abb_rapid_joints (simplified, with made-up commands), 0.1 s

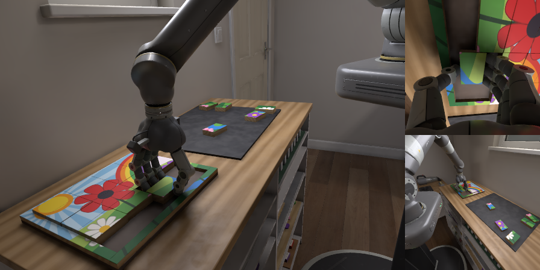R joints -81 56 -13 79 -3 51 26, 264 632 36, 7 3 -100, 88 46 7, 50, tips 0 -38 176, 30 35 178, 0 35 178, -30 35 178. Torso joints 844. Base. Camera -306 838 385, 81 -46 -36, -52 -85 -8
MoveAbsJ [-81.4,56.0,-12.6,78.7,-3.0,51.1,26.2], v10, fine, tool0;
g_MoveTo 50.2;
Set_thumb [0.0,-38.2,175.7];
Set_index [30.3,35.2,178.0];
Set_middle [0.0,35.3,178.4];
Set_ring [-30.3,35.5,178.4];
Set_torso [843.6];
Set_base [0.0,0.0,0.0];

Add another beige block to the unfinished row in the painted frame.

MoveAbsJ [-85.3,54.1,-15.4,82.8,-3.3,45.4,31.0], v200, fine, tool0;
g_MoveTo 55.1;
Set_thumb [0.0,-41.2,175.7];
Set_index [30.3,38.2,178.0];
Set_middle [0.0,38.3,178.4];
Set_ring [-30.3,38.5,178.4];
